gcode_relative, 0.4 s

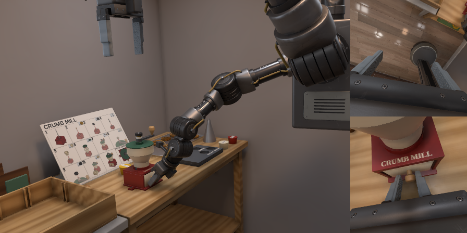R 683 -12 25, 66 -9 -75, -14 -99 0, 30. L 461 430 546, 0 0 -100, 0 -100 0, 110. Base. Camera 20 1062 539, 45 -87 -20, -89 -44 -6

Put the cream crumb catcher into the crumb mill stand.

T1 G91 G1 X-8.9 Y0.8 Z7.6 A0.0 B0.0 C0.0 S29.5
